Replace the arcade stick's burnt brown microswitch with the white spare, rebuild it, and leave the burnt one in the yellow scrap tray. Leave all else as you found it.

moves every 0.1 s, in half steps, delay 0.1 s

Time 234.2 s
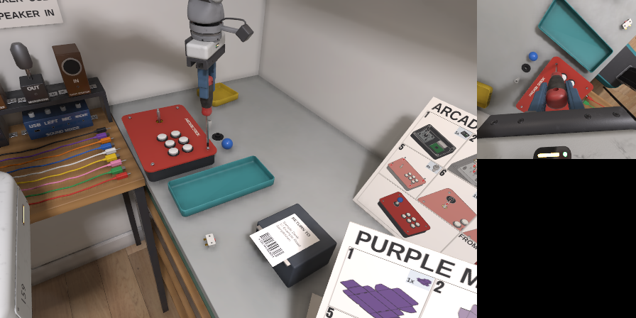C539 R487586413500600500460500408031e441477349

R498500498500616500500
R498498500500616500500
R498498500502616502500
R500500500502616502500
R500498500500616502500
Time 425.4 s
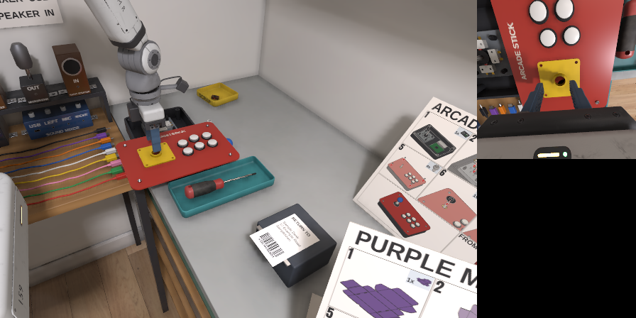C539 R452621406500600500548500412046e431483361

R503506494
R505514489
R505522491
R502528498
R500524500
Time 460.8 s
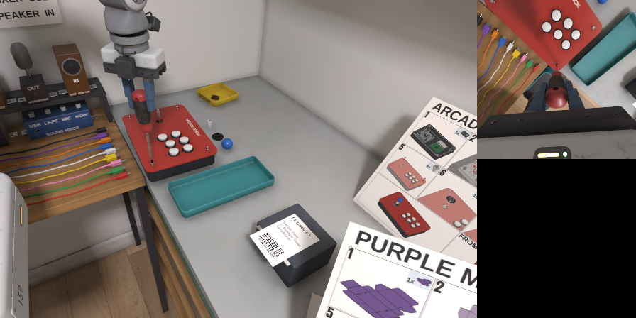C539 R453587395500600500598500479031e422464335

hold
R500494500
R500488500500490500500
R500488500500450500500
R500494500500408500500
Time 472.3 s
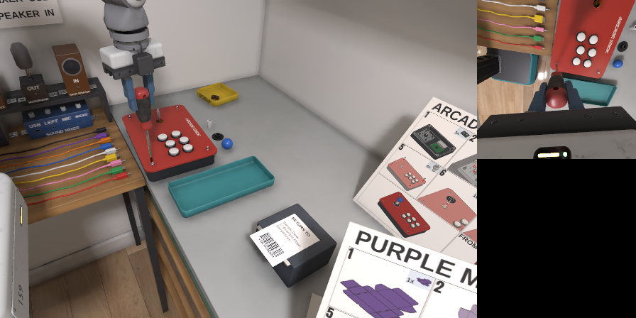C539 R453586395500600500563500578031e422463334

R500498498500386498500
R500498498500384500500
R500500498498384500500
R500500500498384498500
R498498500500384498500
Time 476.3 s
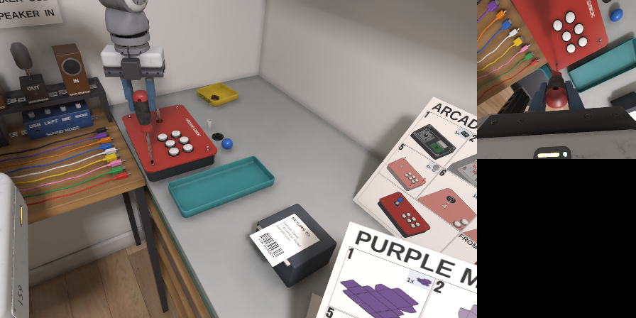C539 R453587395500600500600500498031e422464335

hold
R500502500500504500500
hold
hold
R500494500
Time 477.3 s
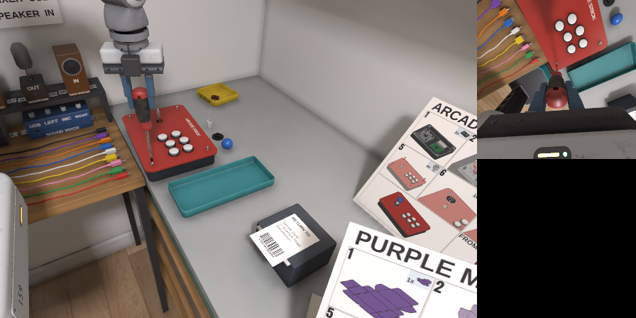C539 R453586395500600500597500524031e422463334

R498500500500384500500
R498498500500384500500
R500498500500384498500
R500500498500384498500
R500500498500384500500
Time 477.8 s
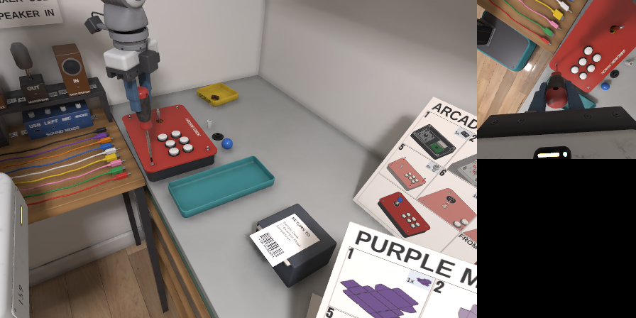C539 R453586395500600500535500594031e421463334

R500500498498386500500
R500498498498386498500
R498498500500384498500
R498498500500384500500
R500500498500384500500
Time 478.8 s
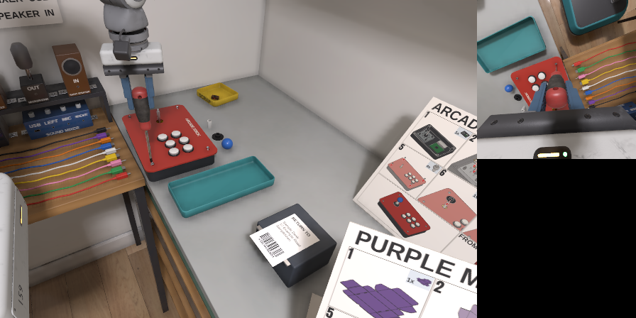C539 R453586394500600500406500466031e421463334

R500500500500384500500
R502500500500384500500
R502500500500392500500
R500506500500432500500
R500512500500482500500
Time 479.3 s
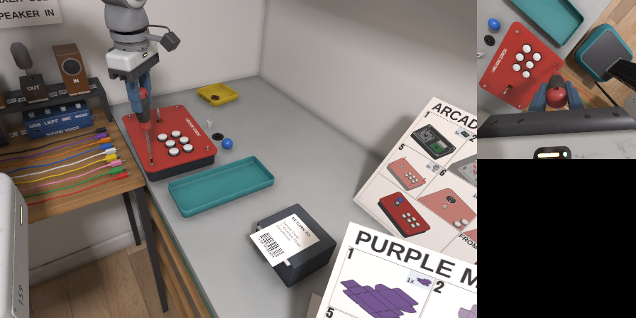C539 R453586394500600500479500402031e422463334

R500510500500544500500
R500504498500592500500
R498502498500612500500
R498502498500616502500
R500502500498616502500
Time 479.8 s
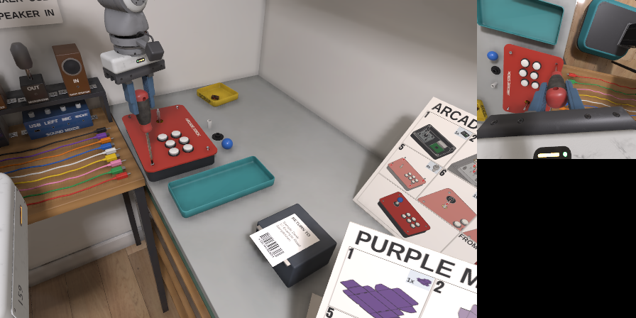C539 R453587394500600501426501433031e422464334

R500502500498616502500
R498502500500616502500
R498502498500616502500
R498502500500616502500
R498502500500616502500
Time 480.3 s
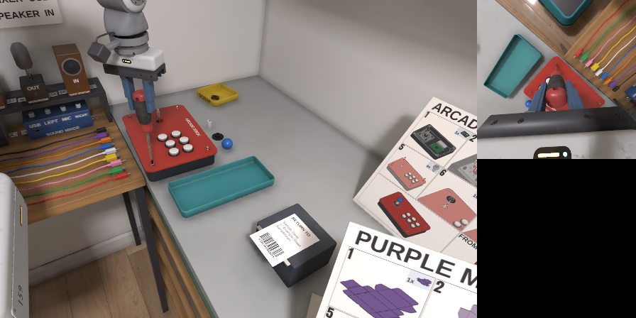C539 R453587394501600501406500534031e422464335

R498502500500616502500
R498502500500616502500
R500502500500616504500
R500502500502616504500
R500502500502616502500
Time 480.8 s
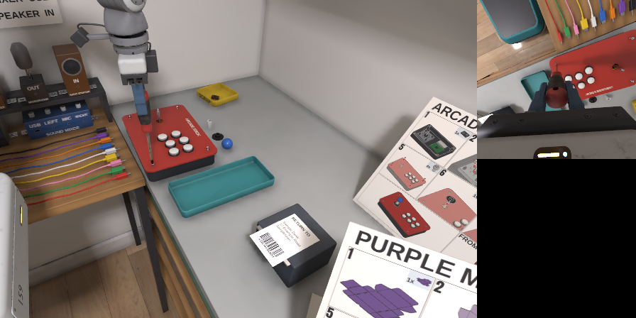C539 R453587395501600500486500599031e422464335

R498502502500616502500
R500502502500616502500
R500502500502616502500
R500502500502616502500
R500502500502616502500
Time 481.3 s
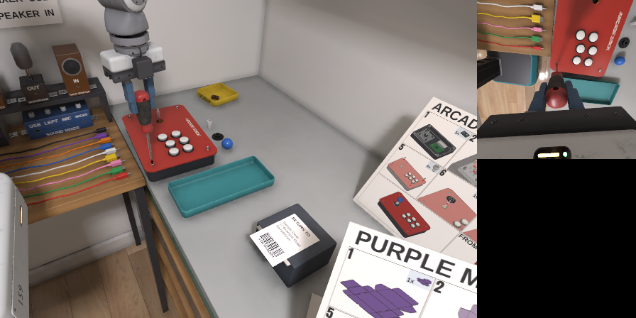C539 R453587395500600500581500559031e422464335

R500502502500616502500
R500502500502608500500
R500502500502568500500
hold
R502502502500504500500
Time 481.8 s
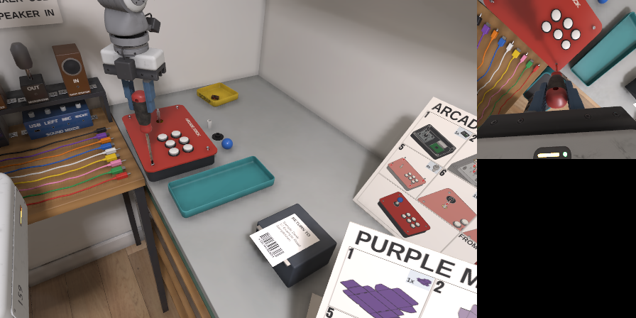C539 R453587395500600500598500479031e422464335

hold
hold
R500494500
R500488500500490500500
R500488500500450500500
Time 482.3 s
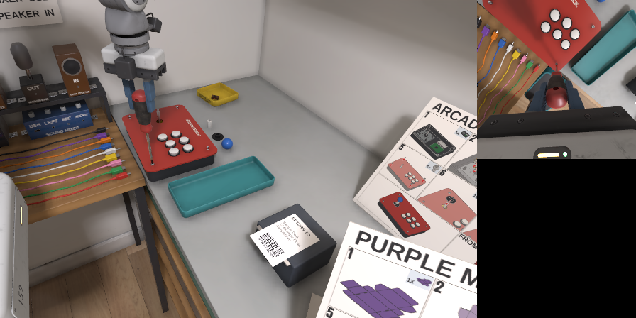C539 R453587395500600500598500479031e422464335

R500494500500408500500
R498498500500388500500
R498500500500384500500
R498500500500384498500
R500498500500384498500
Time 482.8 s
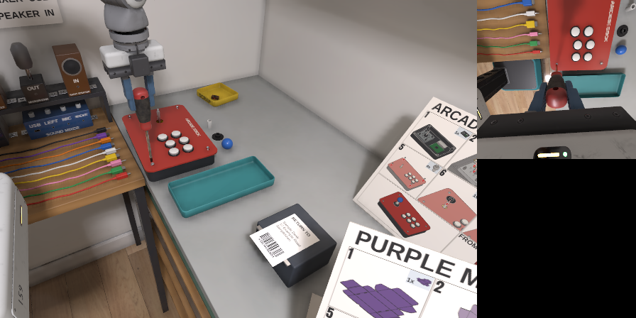C539 R453586395500600500578500563031e422463334

R500498500500384500500
R500500498498386500500
R500500498498386500500
R498498500500384500500
R498498500500384500500
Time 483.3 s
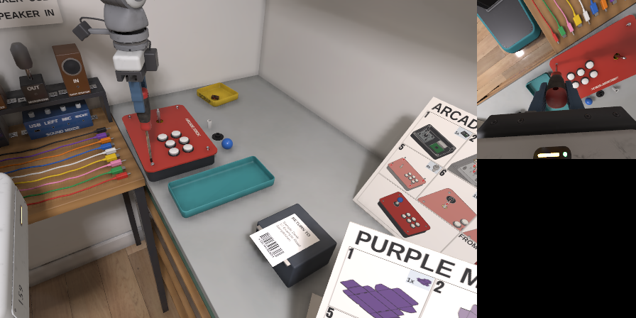C539 R453586395500600500482500598031e422463334

R500500498500384498500
R500500498500384498500
R500498498500384500500
R500498498500384500500
R502500500500384498500
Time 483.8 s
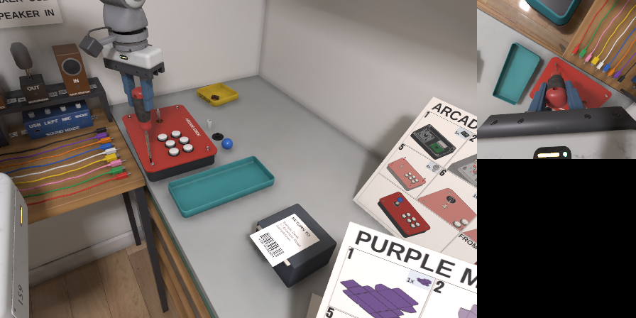C539 R453586394500600500405500530031e421463334

R502500500500384498500
R500500500498384498500
R500500500498384498500
R500498500500384500500
R502498500500384500500
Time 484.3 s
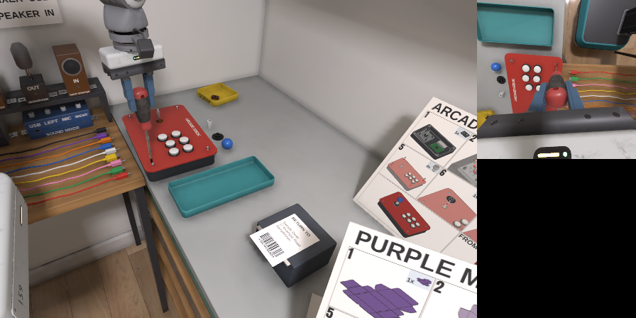C539 R453586394500600500429500430031e421463334

R502500500500392500500
R500506500500432500500
R500512500500482500500
R500510500500540500500
R500504498500586500500
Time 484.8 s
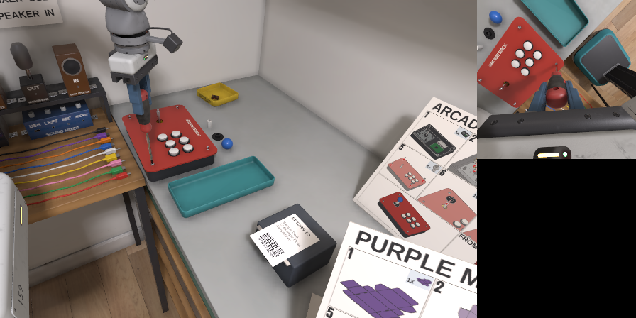C539 R453587395500600500478500402031e422464335

R498502498500604500500
R498502498500608500500
R500502500498608502500
R500502500498608502500
R498502498500608502500
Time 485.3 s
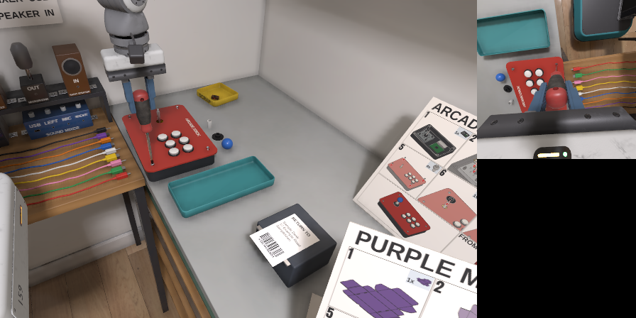C539 R453588395500600500407500463031e422464335

R498502498500608502500
R498502500500608502500
R498502500500608502500
R498502500500608502500
R498502500500608504500
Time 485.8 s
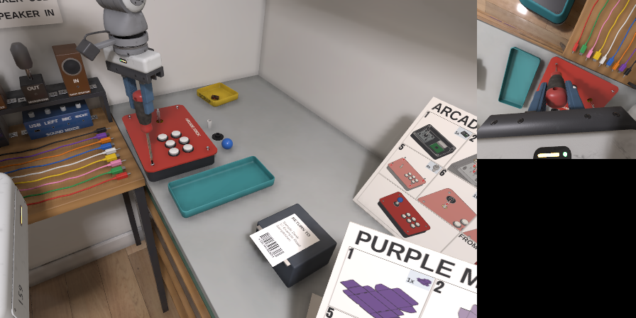C539 R453588394501600501419501559031e422464335

R500502500500608504500
R498502500500608502500
R498502500500608502500
R500502500500602502500
R500502500502566502500
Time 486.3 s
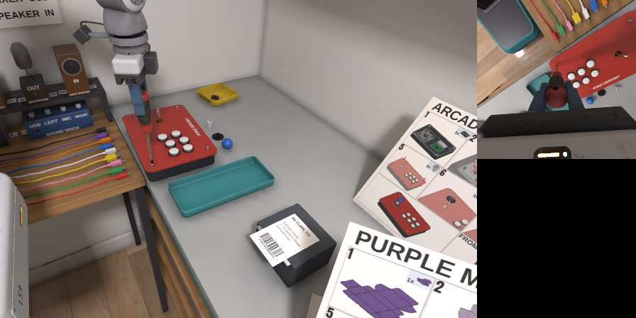C539 R453588395501600500505500600031e422464335

hold
R500502500500506502500
hold
hold
R500502500500528502500
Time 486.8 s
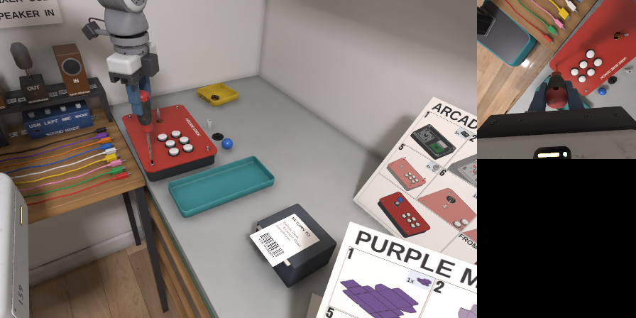C539 R453588395500600500524500597031e422464335

R500502500500556502500
R500502500500568502500
R500502500502564500500
R500502500500542500500
hold
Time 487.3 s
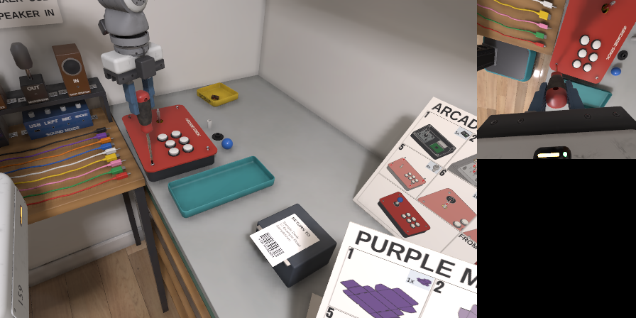C539 R453588395500600500564500577031e422464335

hold
hold
R500502500502502500500
R500502500500498500500
hold
hold
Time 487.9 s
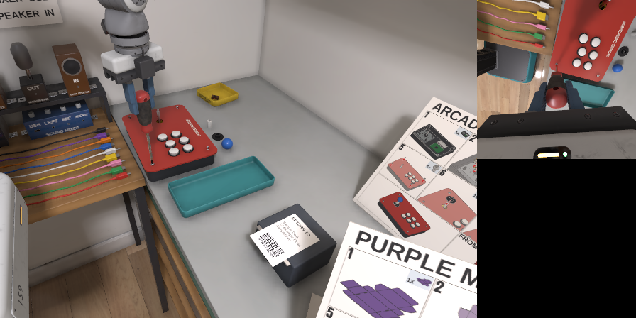C539 R453588395500600500565500576031e422464335

hold
R498472502500496500500
R498444504500488500500
R493440509500470500500
R490458517500450500500
R487478529500428500500
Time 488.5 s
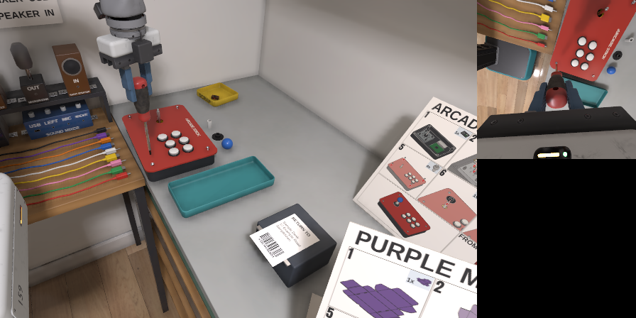C539 R452579395500600500557500582031e420462331

R482490534500412500500
R478498536500400500500
R477498540500392500500
R477500540500390500500
R477500540500388500500
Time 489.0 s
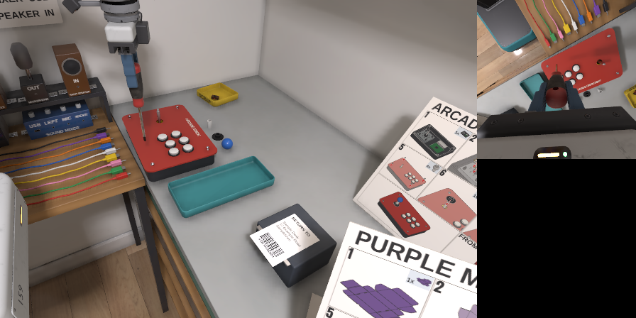C539 R447576405500600500477500597031e418463334

R477498542500388500500
R477498542500388500500
R477500540500388498500
R477500540502388498500
R477500540500388500500
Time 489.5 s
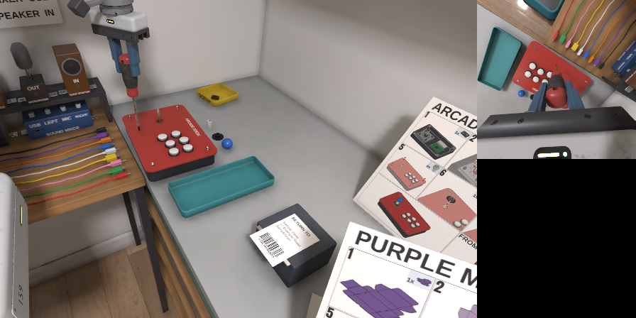C539 R442576415500600500408500539031e417466342

R479498540500388500500
R477500542500388500500
R477498542502390498500
R477500540502390498500
R477498540500388500500
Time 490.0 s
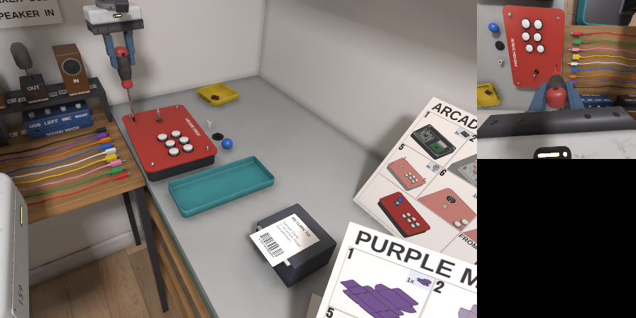C539 R435576427500600500427500432031e415470349

R477500540500388500500
R477500542500388498500
R477498540500388498500
R477498540502388500500
R477500540502388500500
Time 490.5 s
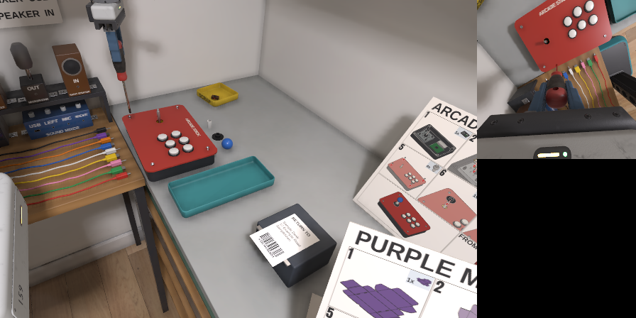C539 R429576438500600500522500402031e413475356

R479498540500392500500
R482498534500406498500
R485500524500428500500
R492498513502460500500
R498498504502486500500
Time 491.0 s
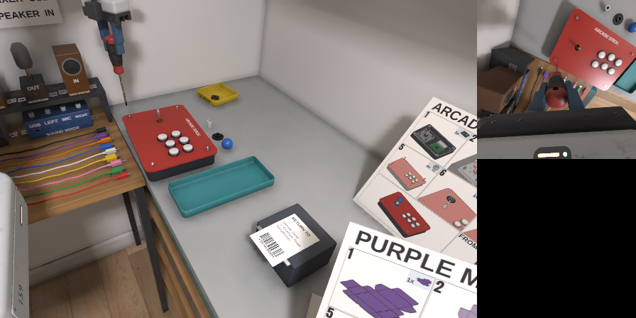C539 R424576447500600500590500457031e412480363

hold
R500500500
hold
hold
R500514502
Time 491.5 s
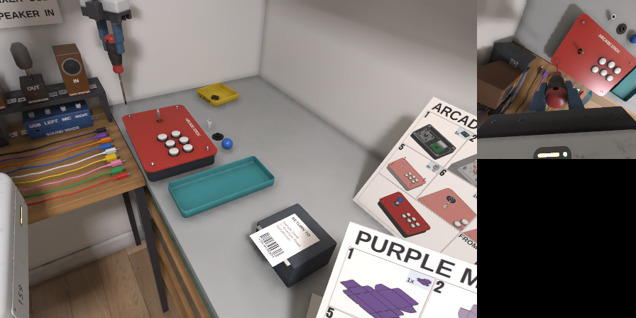C539 R424576448500600500593500463031e411480363

R501530506498500500500
R501540506
R500538502500500500500
R500528498
R500516498
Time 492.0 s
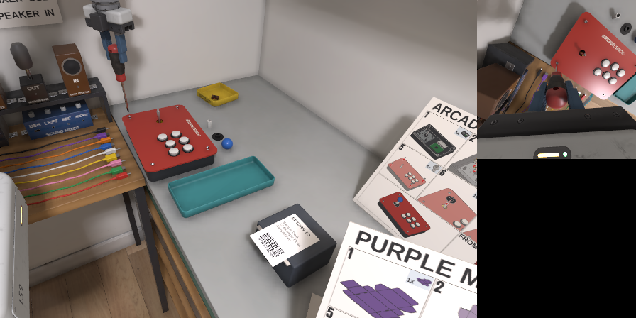C539 R424584449500600499593500463031e412483366

R500510500
R500508500500508500500
R500504502502550500500
R500504502502594502500
R502502502502614502500
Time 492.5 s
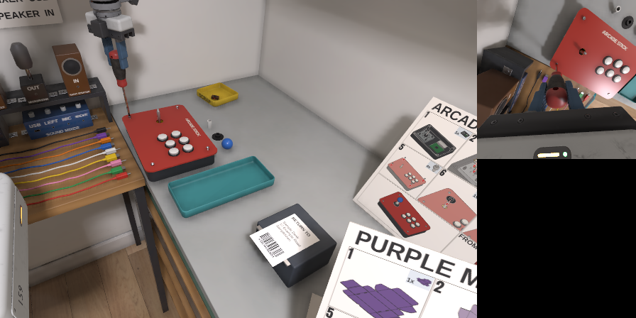C539 R424587448500600500586499449031e412484367

R502502502502618502500
R502502502502620500500
R502502502502620500500
R502502502502618500500
R504502502502618500500
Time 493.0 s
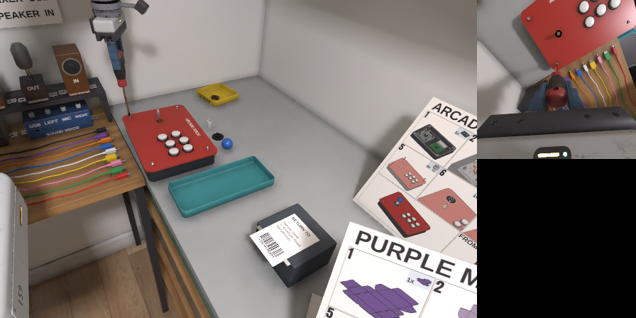C539 R424587449500600499494499400031e412484367

R504502500502620500500
R504502500502620500500
R502502498502620500500
R502502498500618500500
R502502498500618500500
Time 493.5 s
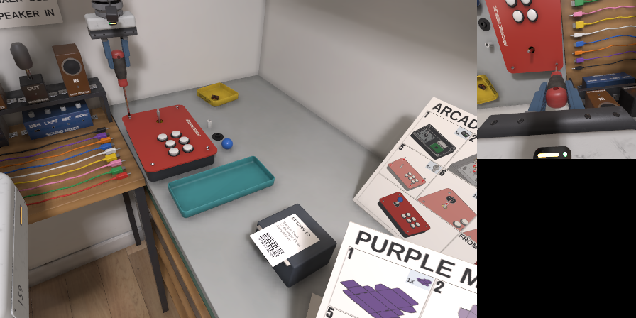C539 R425587448499600500408499461031e413484367

R502502498500620500500
R500502498500620500500
R500502498500620500500
R500502498500618500500
R500502498500618500500
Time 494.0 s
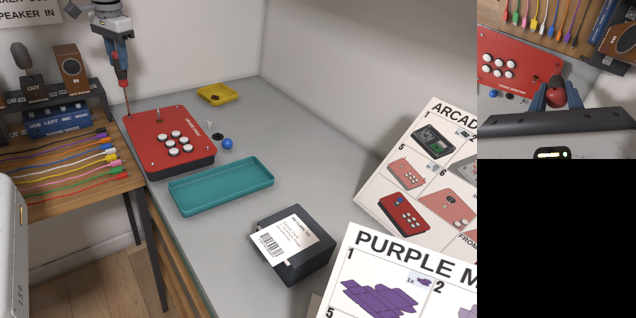C539 R425587448499600500418499557031e413484367

R498502500498620500500
R498502500498620500500
R498502500500618502500
R498502498500618502500
R498502500500620502500
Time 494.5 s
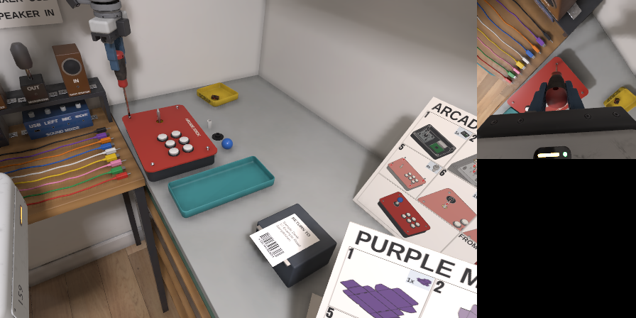C539 R424587448500600500514500599031e412484367

R498502502500620502500
R498502502500618502500
R498502502500610502500
R498502502500570502500
R498502502500526500500
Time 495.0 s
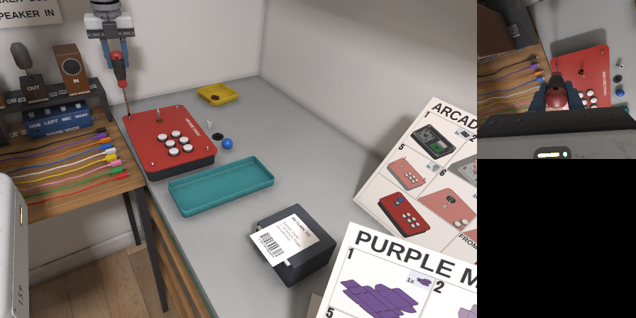C539 R424587448500600500597500523031e412484367

hold
hold
R500494500
R500488500502490502500
R500488498500452502500
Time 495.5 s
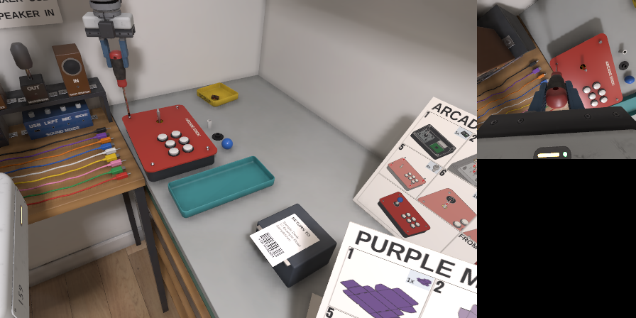C539 R424586448500600500599500512031e412484367

R500494498500408500500
R500498498500388498500
R500498498500386498500
R502498498500384500500
R502500500500384500500
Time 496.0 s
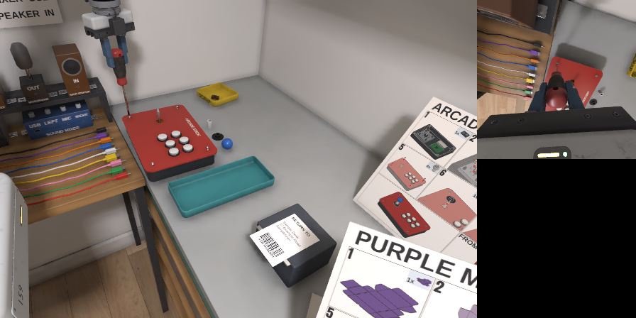C539 R424585448500600500554500584031e412483366

R502500500500384500500
R502498498500384498500
R502498498500384498500
R502500500500384500500
R502500502500384500500
